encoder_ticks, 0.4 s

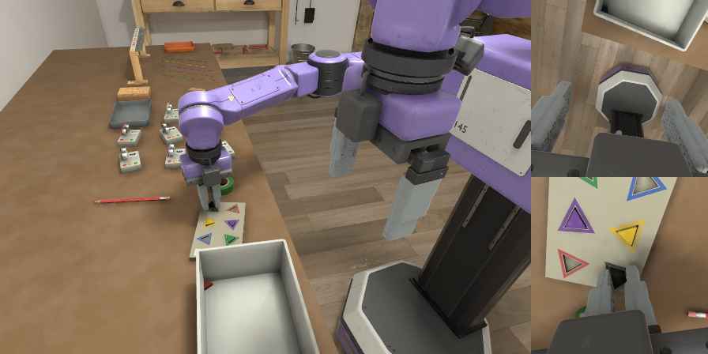R joints 88 11 91 35 54 107 76, 678 -166 37, 0 0 -100, 100 6 0, 15. L joints 147 11 32 67 9 -107 57, 562 169 299, 0 0 -100, 0 -100 0, 94. Torso joints 650. Camera 763 374 520, -29 -74 -61, -94 35 2
3045,2174,3088,2443,2660,3271,2910,15,3715,2179,2408,2808,2146,829,2701,94,650

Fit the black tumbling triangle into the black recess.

3038,2176,3088,2447,2660,3262,2910,10,3715,2178,2408,2807,2146,828,2701,94,650
